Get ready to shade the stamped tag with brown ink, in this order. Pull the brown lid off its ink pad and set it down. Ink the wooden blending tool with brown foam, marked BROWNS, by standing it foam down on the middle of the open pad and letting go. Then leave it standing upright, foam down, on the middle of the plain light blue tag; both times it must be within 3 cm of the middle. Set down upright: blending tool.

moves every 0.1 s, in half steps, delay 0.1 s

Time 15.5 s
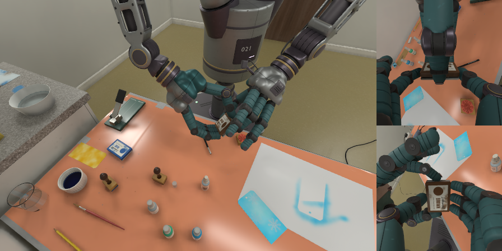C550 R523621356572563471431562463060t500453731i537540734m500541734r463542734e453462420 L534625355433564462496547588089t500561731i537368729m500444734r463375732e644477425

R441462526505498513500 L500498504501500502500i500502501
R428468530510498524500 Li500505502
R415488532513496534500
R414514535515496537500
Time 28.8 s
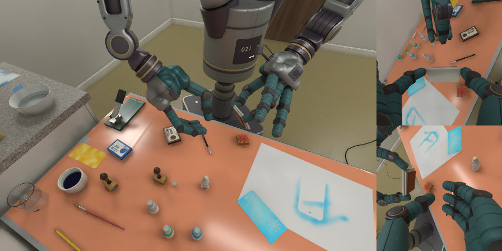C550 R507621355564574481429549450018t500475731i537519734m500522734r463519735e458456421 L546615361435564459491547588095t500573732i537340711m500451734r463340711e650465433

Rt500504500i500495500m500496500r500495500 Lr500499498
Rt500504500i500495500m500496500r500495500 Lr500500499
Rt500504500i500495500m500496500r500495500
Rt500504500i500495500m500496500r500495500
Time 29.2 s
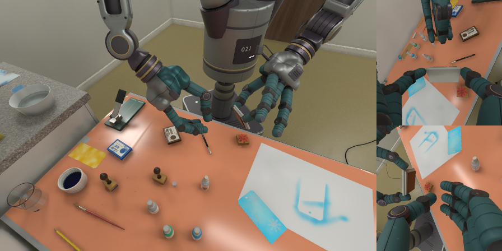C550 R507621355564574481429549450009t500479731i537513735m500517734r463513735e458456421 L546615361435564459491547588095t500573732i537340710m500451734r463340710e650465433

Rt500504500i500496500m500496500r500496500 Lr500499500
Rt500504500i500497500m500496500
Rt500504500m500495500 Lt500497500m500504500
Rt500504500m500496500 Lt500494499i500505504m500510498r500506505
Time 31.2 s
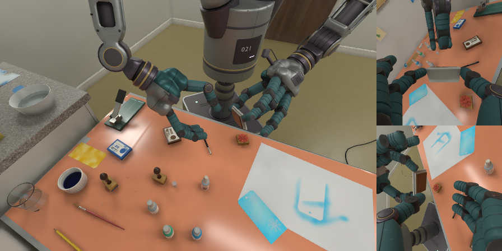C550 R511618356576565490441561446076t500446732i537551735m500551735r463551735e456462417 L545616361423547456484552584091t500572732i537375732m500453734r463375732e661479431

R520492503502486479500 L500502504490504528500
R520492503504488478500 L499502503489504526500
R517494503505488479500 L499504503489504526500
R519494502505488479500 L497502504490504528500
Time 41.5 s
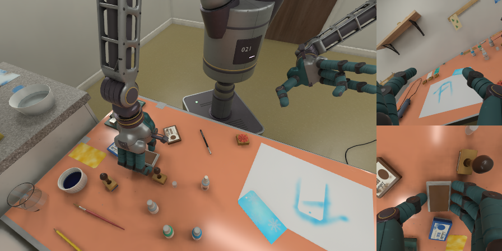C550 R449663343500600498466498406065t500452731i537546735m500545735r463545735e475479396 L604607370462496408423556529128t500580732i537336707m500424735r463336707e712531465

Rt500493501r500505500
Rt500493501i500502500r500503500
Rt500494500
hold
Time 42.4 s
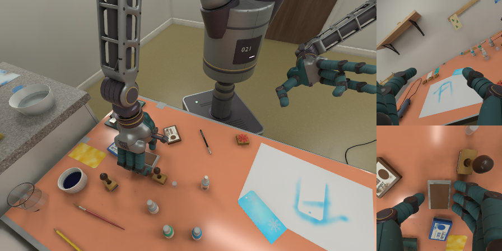C550 R449661343500600498465498406077t500444732i537550735m500550735r463550735e475476398 L604607370462496408423556529128t500580732i537336707m500424735r463336707e712531465

R504446503484524490500t500504500
R506456499481530485500
R507460496480532483500
R508462494480532483500
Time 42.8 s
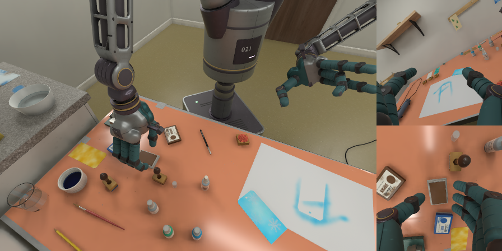C550 R450651342505599487450491414075t500447732i537550735m500550735r463550735e466467407 L604607371462495408423556529128t500580732i537336707m500424735r463336707e712531465

R512464492478532484500
R513464491477530482500
R513466491477530482500
R513468491480528483500
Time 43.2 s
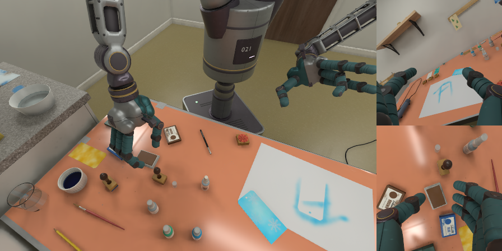C550 R452644340510595471431485429074t500447732i537550735m500550735r463550735e453463419 L604607370461495408423556530128t500580732i537336707m500424735r463336707e712530465

R515470490481526485500
R515472490481524485500
R513474491481524485500
R514474488481524485500
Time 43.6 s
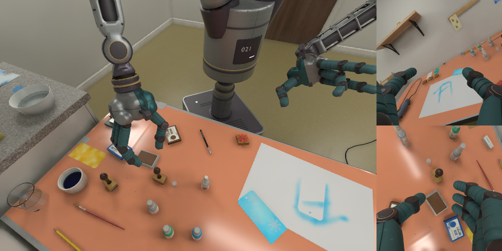C550 R455639337511590458418484445074t500447732i537550735m500550735r463550735e440464431 L604607370461496408423556530128t500580732i537336707m500424735r463336707e712530465

R518474486480526483500
R520472483477530482500e407562577
R520472483476530483500
R521472480476530483500
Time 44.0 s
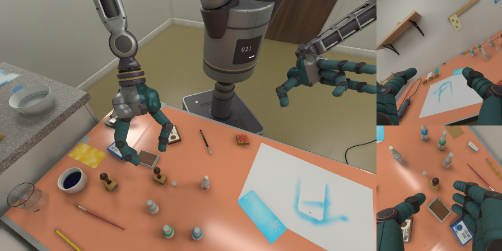C550 R458634333509583445407487465074t500447732i537550735m500550735r463550735e425472444 L604607370461496408423556530128t500580732i537336707m500424735r463336707e712530465

R524476481476530483500
R525478478476530483500
R526482476474530484500
R526488476475528486500
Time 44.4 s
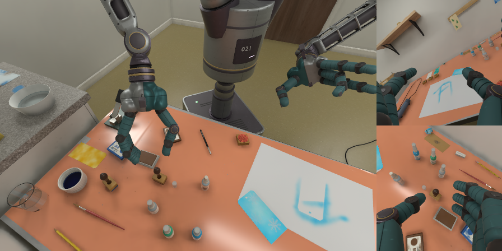C550 R462629329503574432401492487074t500447732i537550735m500550735r463550735e413488453 L604607370461496408423556530128t500580732i537336707m500424735r463336707e712530464

R524506481479522486500
R517518485484516490500
R510516493490508494500
hold
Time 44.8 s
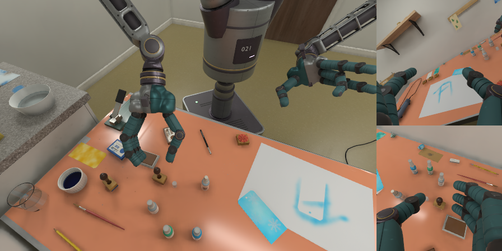C550 R465631325498566425400499503074t500447732i537550735m500550735r463550735e408506455 L604607370462496408423556530128t500580732i537336707m500424735r463336707e712530464

R502496504497500499500
hold
Ri500499500m500499500r500499500
R498512496t500506500i500493500m500493500r500493500e498526496
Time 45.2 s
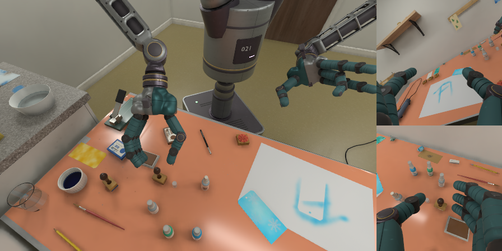C550 R465631325498565424400500503074t500447732i537550735m500550735r463550735e407507456 L604607370462496408423556529128t500580732i537336707m500424735r463336707e712530465

R495536491t500512500i500488500m500488500r500488500e497546490
R496562488t500512500i500487500m500488500r500488500e497570486
R498574492500498500500t500510500i500494500m500495500r500495500e498580487
R500570500t500505500i500496500m500495500r500495500e500576491
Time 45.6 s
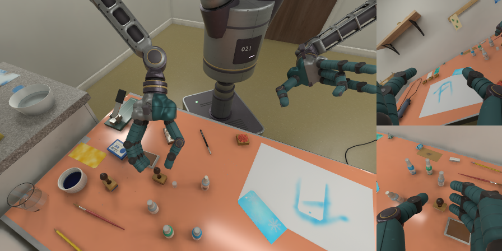C550 R464638323498565424400500503055t500456732i537539735m500539735r463539735e407515455 L604607370462496408423556529128t500580732i537336707m500424735r463336707e712530464

R502548504t500501500m500498500r500498500e496558497
R503524505t500505499i500495499m500496499r500496499
R502506504t500502500i500499500m500499500r500499500
Rt500501500
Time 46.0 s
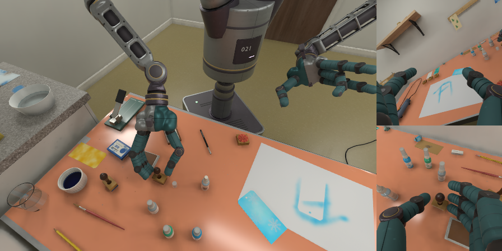C550 R464649322498565424400500502044t500462732i537534734m500535734r463535734e406527455 L604607370462496408423556529128t500580732i537336707m500424735r463336707e712530465

hold
hold
Rt500503500i500496500m500496500r500496500
Rt500508500i500491500m500491500r500491500
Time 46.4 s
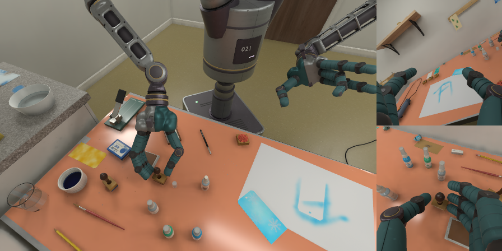C550 R464650322498565424400500502043t500463732i537534735m500534735r463534735e406526455 L604607370462496408423556529128t500580732i537336707m500424735r463336707e712530465

Rt500511500i500488500m500488500r500488500
Rt500511500i500489500m500488500r500489500
Rt500504500i500494500m500494500r500494500
Rt500504500i500497500m500496500r500501500
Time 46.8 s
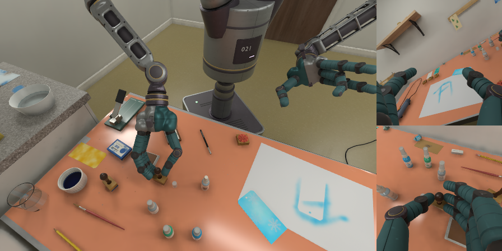C550 R464649322498565424400500502020t500474732i537522735m500522735r463523735e406526455 L604607370462496408423556529128t500580732i537336707m500424735r463336707e712530465

Rt500501499i500499499m500499499r500499499
Rt500504499i500498499m500498499r500497499
Rt500506498i500497499m500496499r500495499
Rt500506498i500498499m500496498
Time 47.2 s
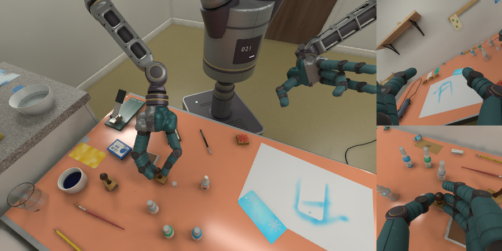C550 R464649322498565424400500502019t500475731i537519734m500522735r463520734e406526455 L604607370462496408423556529128t500580732i537336707m500424735r463336707e712530465

Rt500506498i500498499m500494498r500497499
hold
Ri500499500
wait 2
R502476504
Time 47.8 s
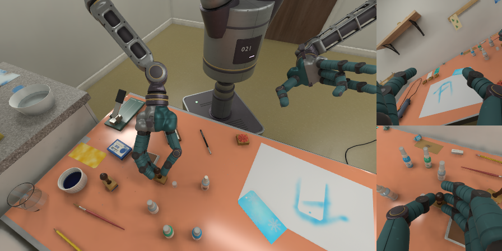C550 R464649322498565424400500502018t500476731i537517733m500523735r463518733e406526455 L604607370462496408423556529128t500580732i537336707m500424735r463336707e712530465

R499456507
R487440523500502500500
R474442545
R455452570501504502500
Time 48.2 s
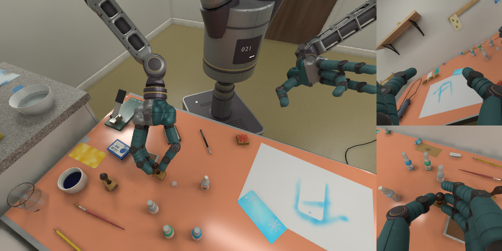C550 R462640326497565424400500504018t500477731i537517733m500523735r463518733e405516459 L604607370462495408423556529128t500580732i537336707m500424735r463336707e712531464

R447466586500504500500e481458582
R445490586502504499500e481486586
R451510579502504499500e481506582
R468530552e486532552
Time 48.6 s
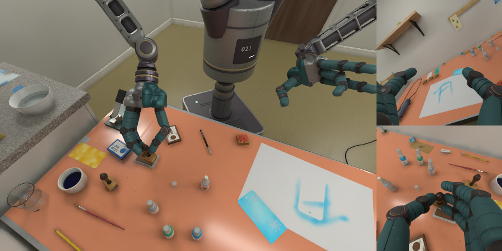C550 R453637341496566425400500506018t500477731i537517733m500523735r463518733e403509471 L604607371462495408423556529128t500580732i537336707m500424735r463336707e712531465

R485540528e491546522
R497536508
R499522503
R502508504 L502496504
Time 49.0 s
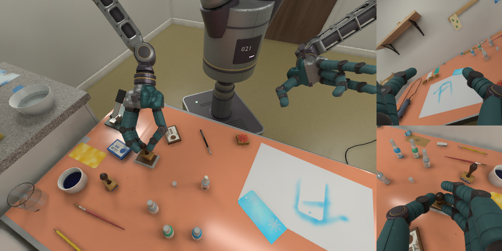C550 R449645346495566425400500507018t500477731i537517733m500523735r463518733e400517479 L604607370462496408423556530128t500580732i537336707m500424735r463336707e712530464

hold
R502496504
hold
hold
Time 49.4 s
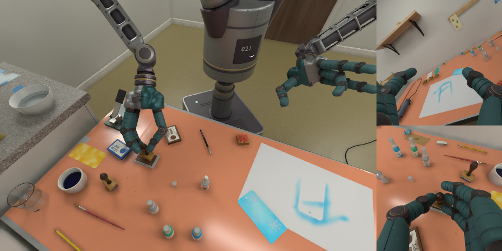C550 R449646346495566425400500507018t500477731i537517733m500523735r463518733e400518478 L604607370462496408423556529128t500580732i537336707m500424735r463336707e712530464

hold
Rt500503499m500494498
Rt500501500m500498500
Rt500499500i500501500m500501500r500501500
Rt500499500i500502500m500501500r500502500
Rt500498500i500503500m500502500r500503500
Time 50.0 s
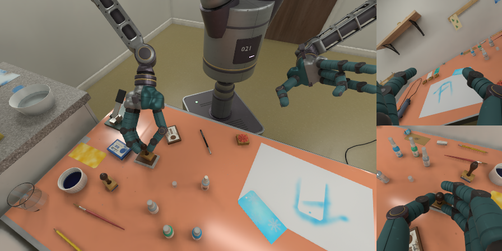C550 R449646346495566425400500507020t500476731i537517733m500524735r463518733e400517478 L604607370462496408423556529128t500580732i537336707m500424735r463336707e712530465

Rt500497500i500503500m500503500r500503500
Rt500494500i500508501m500505500r500507501
Rt500488500i500514501m500510499r500513501
Rt500489500i500514501m500509499r500513501
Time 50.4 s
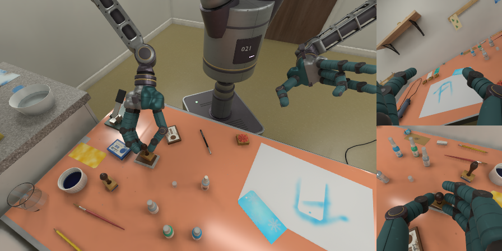C550 R449646346495566425400500507028t500471731i537523734m500528735r463524734e400517478 L604607370462496408423556529128t500580732i537336707m500424735r463336707e712530465

hold
hold
Rr500502500
Ri500501500
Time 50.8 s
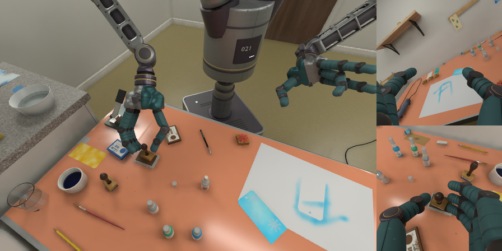C550 R449646346495566425400500507045t500462731i537535735m500536734r463535735e400517478 L604607370462496408423556529128t500580732i537336707m500424735r463336707e712530465

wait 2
Rt500505500i500494500m500495500r500494500
Rt500510500i500488500m500489500r500489500
Rt500511500i500488500m500488500r500488500
Rt500511500i500490500m500489500r500489500
Rt500504500m500495500r500495500
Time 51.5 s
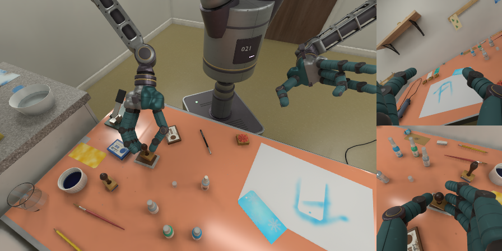C550 R449646346495566425400500507025t500471732i537524735m500525734r463525735e400517478 L604607370462496408423556529128t500580732i537336707m500424735r463336707e712530465

Rt500504500m500496500r500497500
Rt500501500m500499500
Rt500503499i500499499m500498499r500498499
Rt500504498i500499499
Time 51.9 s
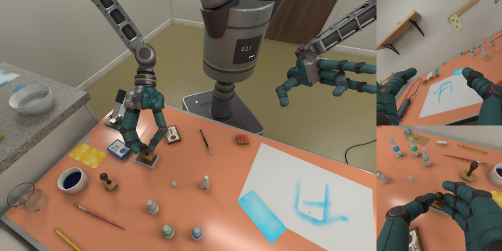C550 R449646346495566425400500507020t500474732i537520735m500522735r463521735e400517478 L604607370462496408423556529128t500580732i537336707m500424735r463336707e712530465

Rt500505498i500498499m500496498r500497499
Ri500498500m500496499
Rm500495499
hold
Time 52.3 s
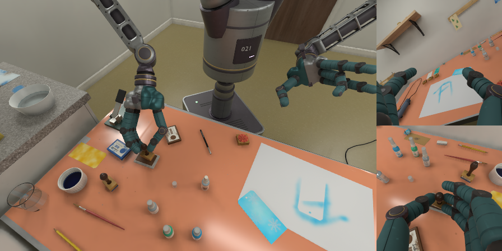C550 R449646346495566425400500507018t500476731i537518734m500523735r463518734e400517478 L604607370462496408423556529128t500580732i537336707m500424735r463336707e712530465

hold
R501472502
R503446501t500504499
R515422494
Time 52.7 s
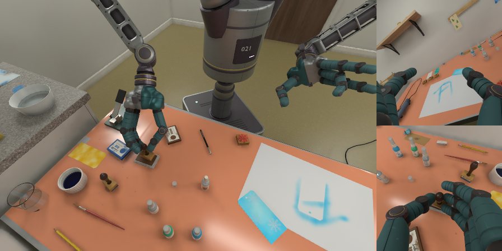C550 R449643346495566425400500507018t500476731i537518734m500522735r463518733e401513478 L604607370462496408423556529128t500580732i537336707m500424735r463336707e712530464

R531418486500498500500m500494498r500499500
R559424470500496500500t500504499i500499500
R580436459500494500500e525458431
R596450451498494501500m500493498e525480417
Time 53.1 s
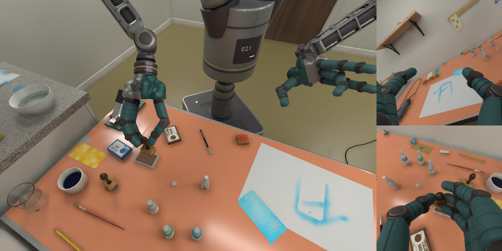C550 R457628342497566425400500505018t500476731i537517734m500523735r463517733e405499470 L604607371462495408423556529128t500580732i537336707m500424735r463336707e712531465

R600458449498494501500t500505499r500499500e526492415
R602466450498492501500e530498410
R603472452500492500500i500499500e533504411
R602478450500492500500e537510409
